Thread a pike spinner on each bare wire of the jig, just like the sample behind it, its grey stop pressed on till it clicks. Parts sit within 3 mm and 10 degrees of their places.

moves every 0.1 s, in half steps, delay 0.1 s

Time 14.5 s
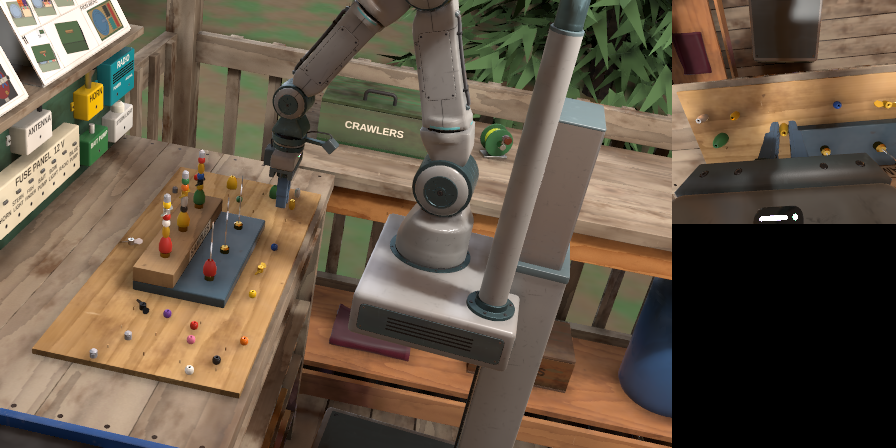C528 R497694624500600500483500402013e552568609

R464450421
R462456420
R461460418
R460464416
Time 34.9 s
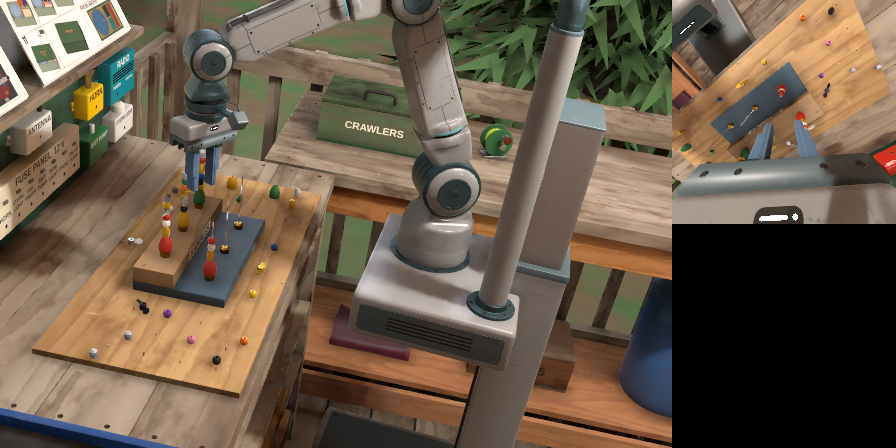C528 R461659567500600500432500427030e539572595

R467494526500538500500
R465502527500536500500
R466508524500536500500
R464512525500538500500
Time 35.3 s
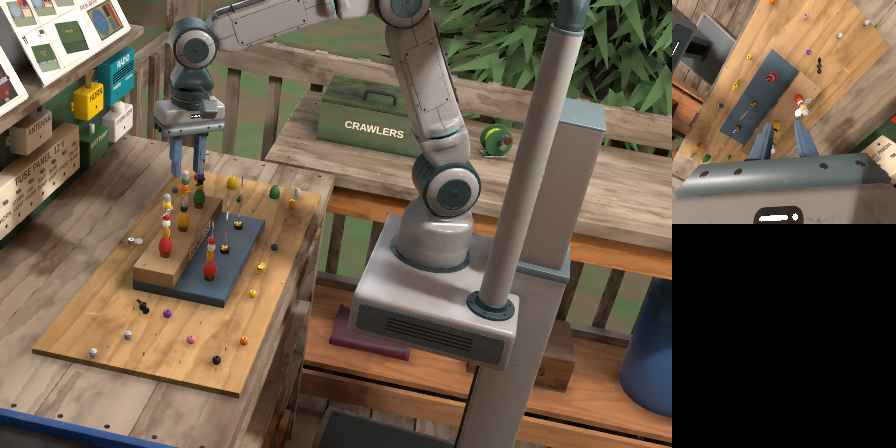C528 R454657572500600500414500449030e535574595

R467516523500538500500
R469518522501538502500
R469522522501536502500
R471524521500536500500
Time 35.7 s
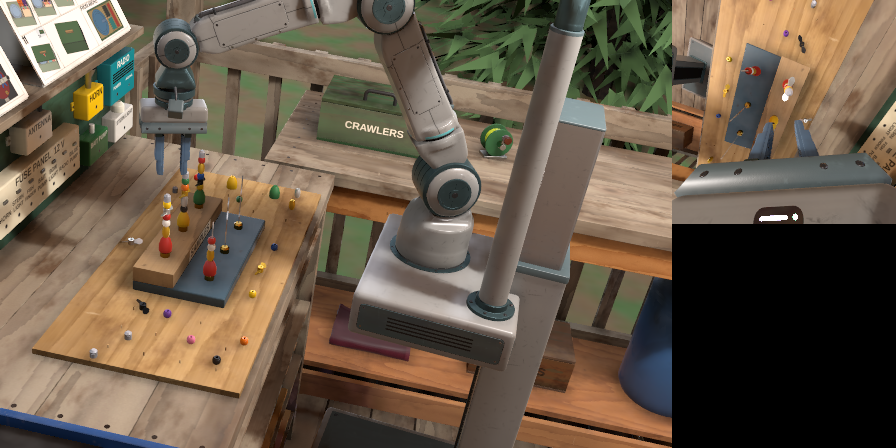C528 R446661577500600500403500477030e529577594

R472528523500538500500
R472530520500538500500
R476530518500538500500
R476532518501536502500
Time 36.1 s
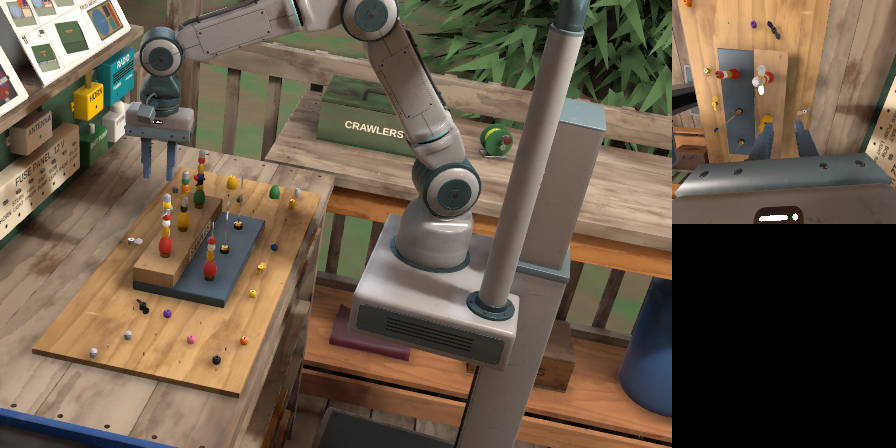C528 R440667582501600500400501505030e523581594

R478532517501536502500
R479534516500538500500
R479536516500538500500
R480538513500536500500
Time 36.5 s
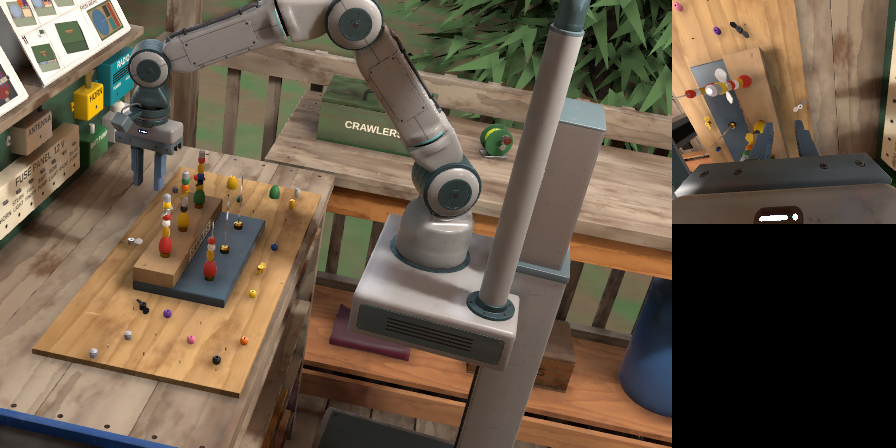C528 R435674586500600500406500533030e517585593

R482538512500538500500
R484538513500538500500e479518501
R487540513501538502500
R486540511501536502500
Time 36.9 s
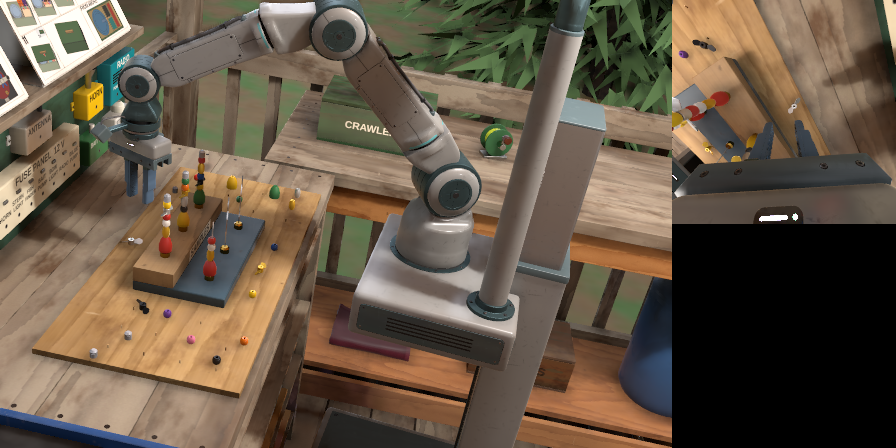C528 R431682589501600500419501559030e512590592

R488540508500536500500
R488542508500538500500
R491542508500538500500
R492542505500536500500
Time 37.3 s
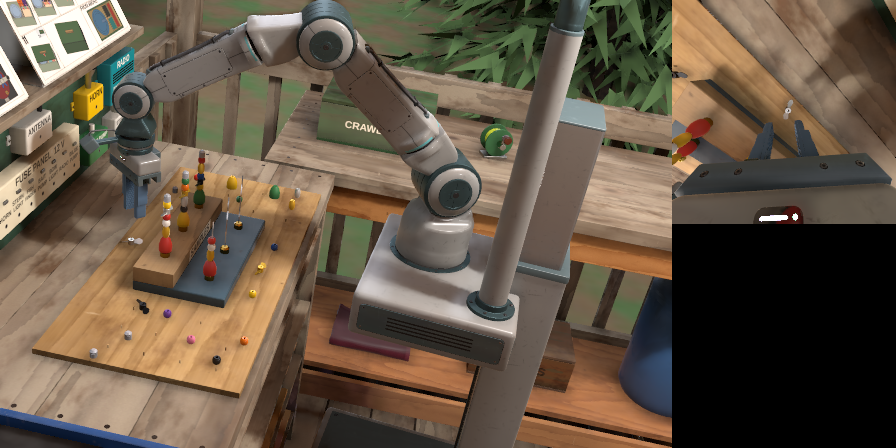C528 R428691591500600500439500579030e507594590

R493540504501536502500
R498538504501534502500
R499530503500526500500
R500522500500516500500
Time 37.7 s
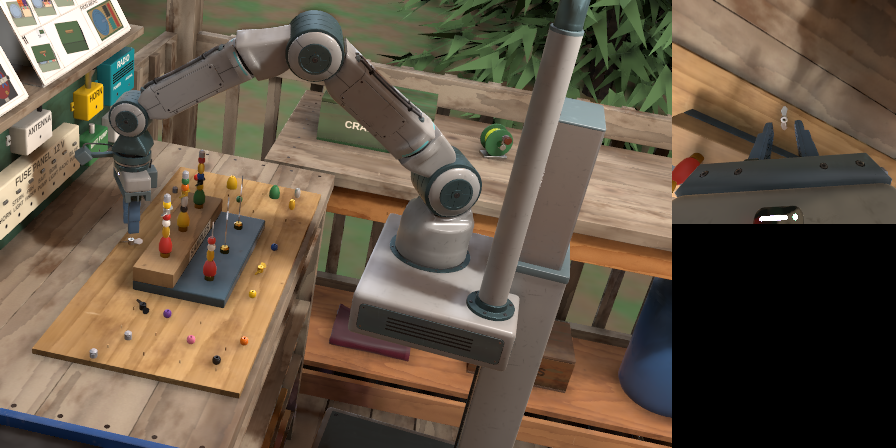C528 R427700592500600500463500593030e504599588

R500512500500510500500
hold
hold
hold
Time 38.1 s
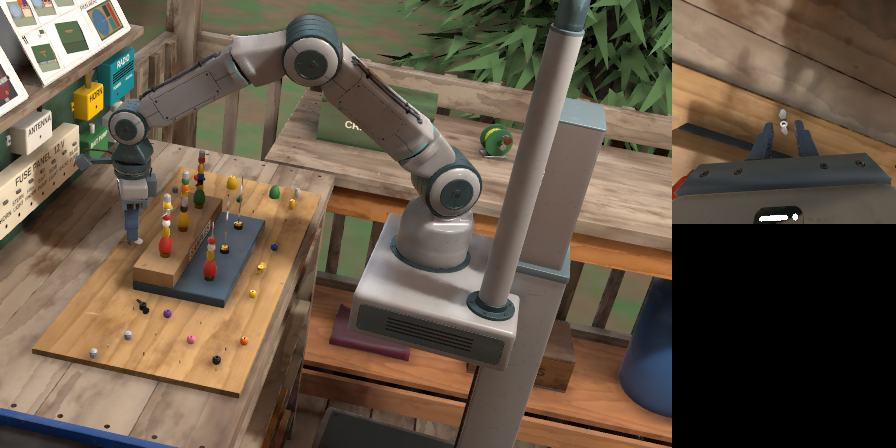C528 R427704592500600500471500596030e503600587

R500510500500496500500
R502520499
R502522499500496500500
R500516500
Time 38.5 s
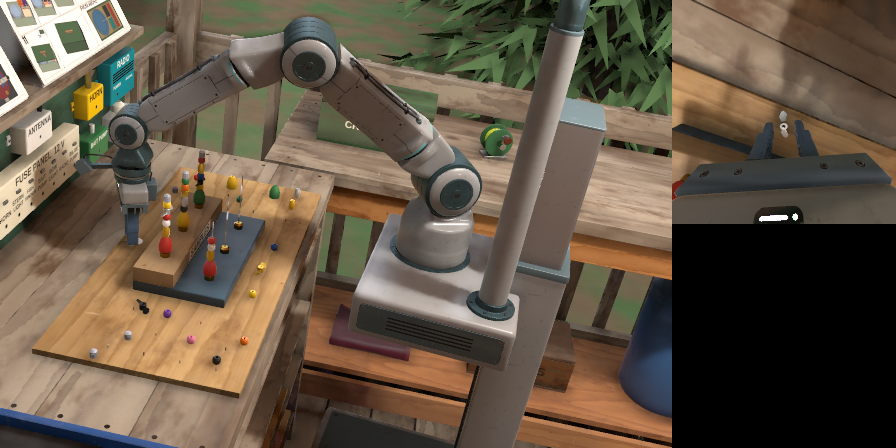C528 R427706592501600500469500595030e502601587

R501510502
hold
R500502500
R500500500500500500470
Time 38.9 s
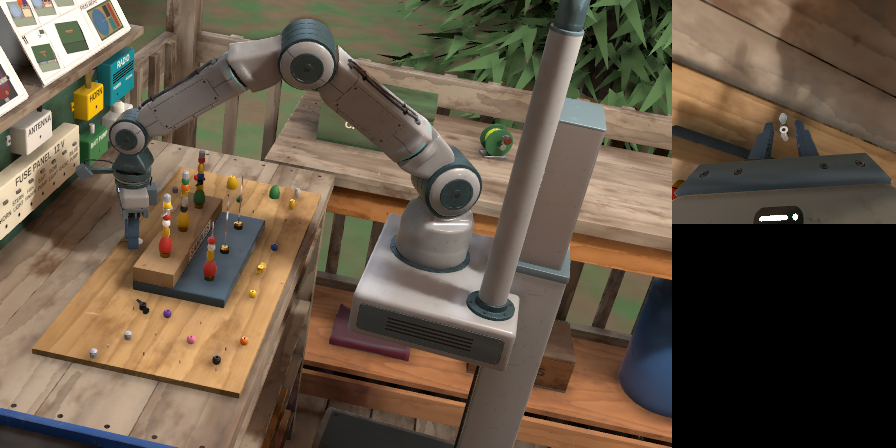C528 R427708592500600500468500595030e501602587

hold
hold
hold
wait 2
R500484500500496500500
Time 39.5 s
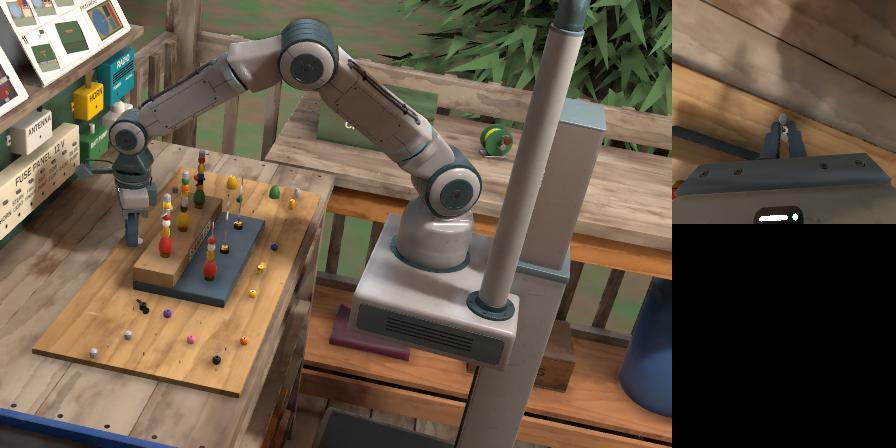C528 R427708592500600500468500595011e501602587

R502466499500488500500
R505436497498478501500
R510414494498470501500
R518400488500464500500
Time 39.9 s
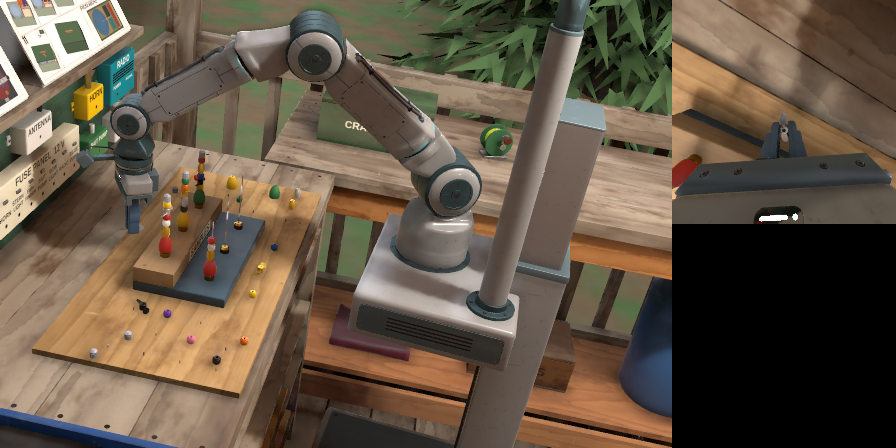C528 R428698591500600500457500590011e504599588

R526400481502462499500
R536404475502462499500
R545410466499462498500
R557420459499462498500
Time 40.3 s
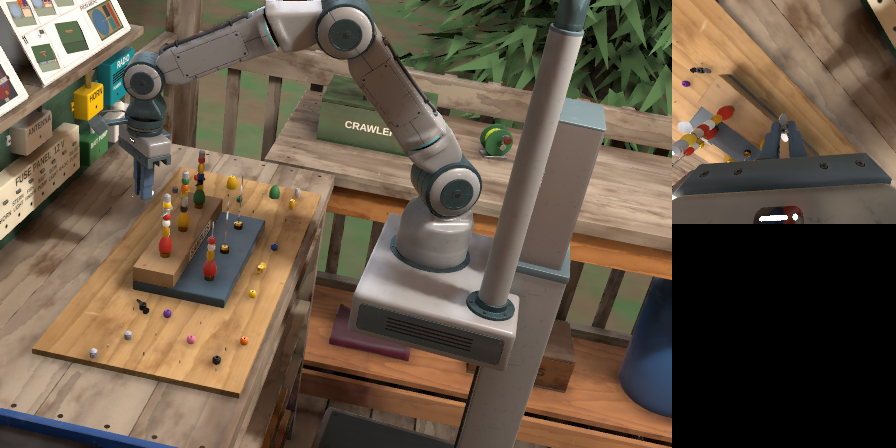C528 R434677587500600500433499574011e515588589

R565432453500462500500
R574446448500462500500
R580462444499462498500
R583484440499462498500
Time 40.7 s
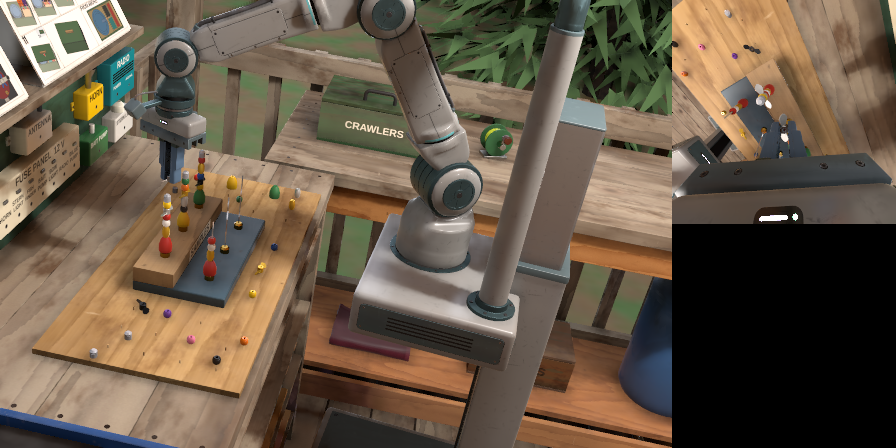C528 R449663576499600500415499552011e530577589

R583504440502462499500
R574526448502464499500
R557542459499470498500
R531544478499478498500
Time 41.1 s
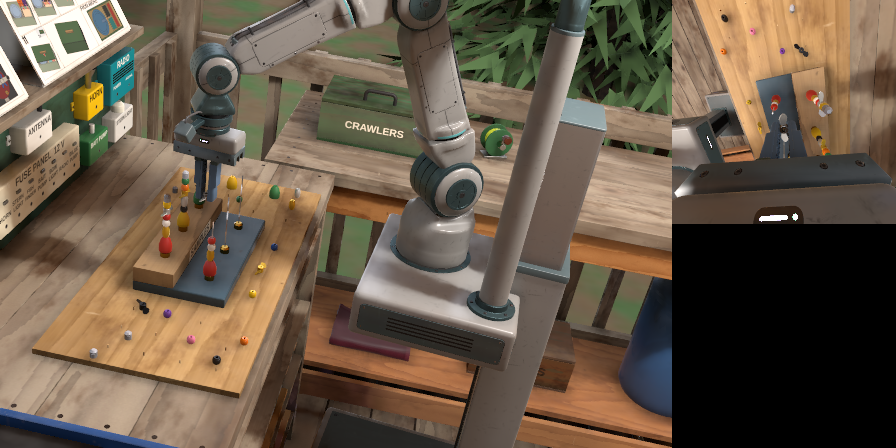C528 R466666564500600500403500526011e542572589

R513532491500486500500
R503516498
hold
hold
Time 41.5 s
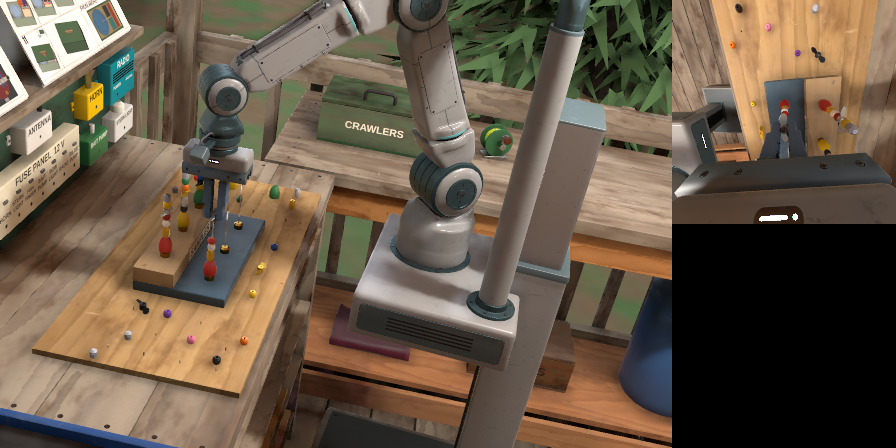C528 R469672561500600500402500518011e542572588

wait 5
R499506503500496500500
R499510503
R500512500
R500512500
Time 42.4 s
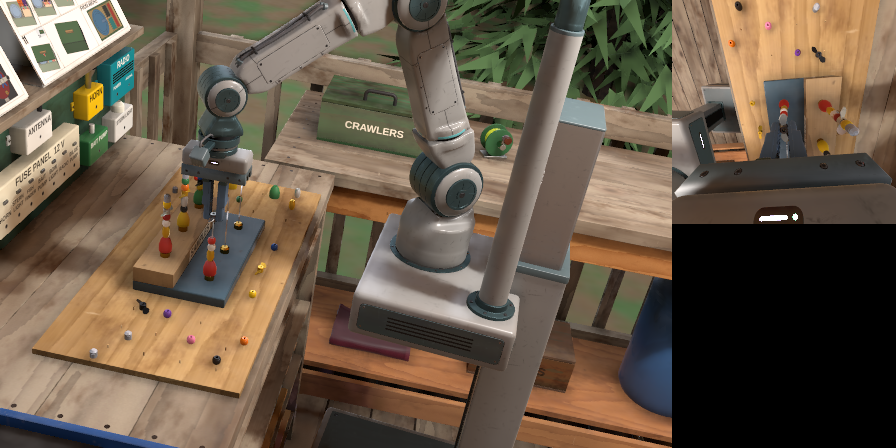C528 R468673562500600500401500516011e541572588

R500514500
R501516502
R501524502
R501530502
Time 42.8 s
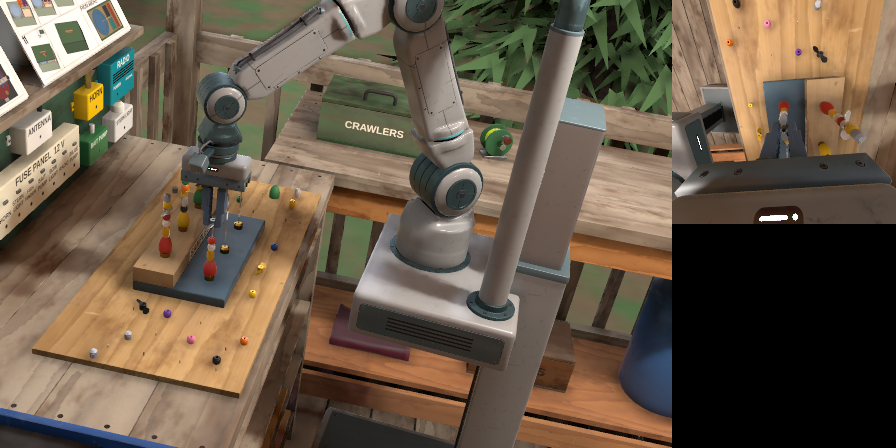C528 R468676562500600500401500516011e540573588

R500526500
R500518500
hold
R501502502
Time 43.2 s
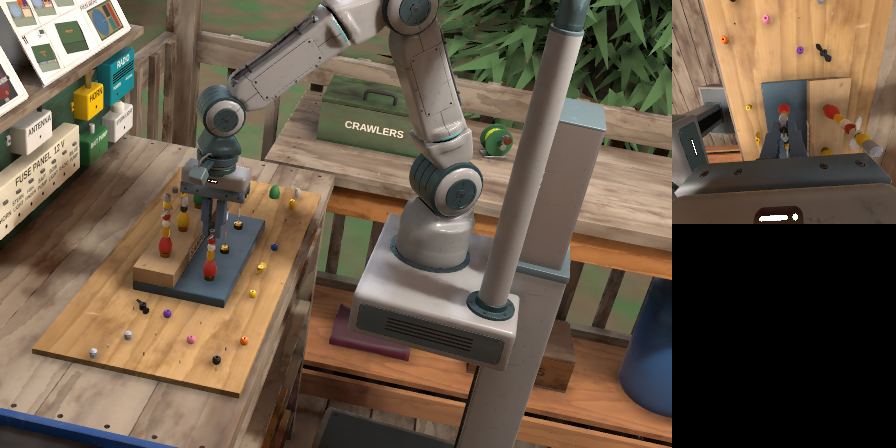C528 R469681562500600500401500516011e537574587

hold
hold
R500500500500500500518
hold
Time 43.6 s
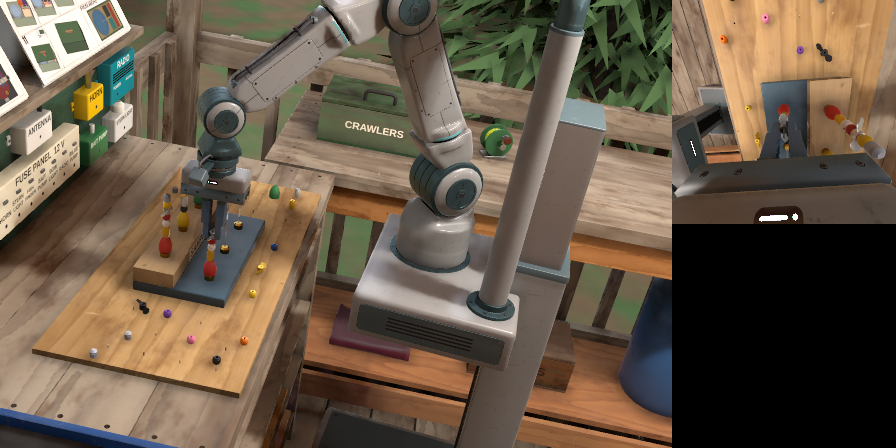C528 R469682562500600500401500516011e537574587

hold
hold
R500496500
R501484502
R501468502500498500500
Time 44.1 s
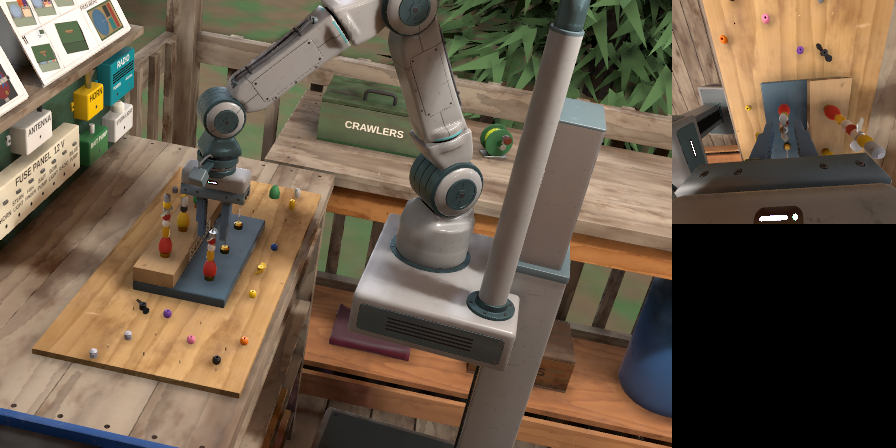C528 R469681562500600500401500516029e537574587

R504442500500490500500
R512426497500480500500
R536456493500474500500
R556506490500472500500
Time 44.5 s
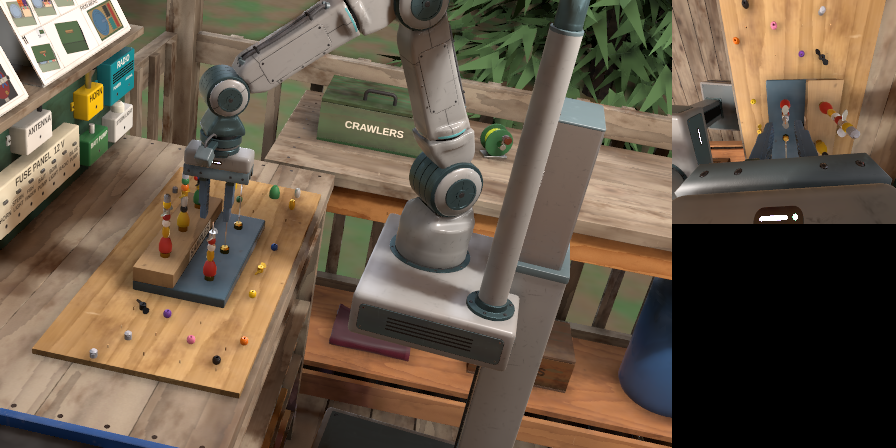C528 R470670562500600500400500509029e543571589

R556554490499470498500
R547582491499468498500
R541594493500468500500
R536594493500470500500
